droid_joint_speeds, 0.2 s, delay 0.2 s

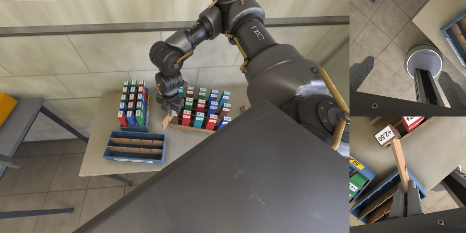R joints 99 33 -116 126 -69 -6 -114, 413 -227 1087, 0 0 -100, -91 -42 0, 2. L joints 127 48 -123 126 -73 18 164, 431 330 1237, 0 0 -100, 0 -100 0, 110. Torso joints 936. Base. Head -35 57. Camera 108 -40 1618, 44 -31 -84, -57 -82 0

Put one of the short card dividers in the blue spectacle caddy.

[-0.14, -0.69, 0.10, -0.76, 0.02, 0.18, -0.51, 1.00, 0.00, 0.00, 0.00, 0.00, 0.00, 0.00, 0.00, 0.00, 0.000, 0.000, 0.000, 0.00, 0.00, 0.00]
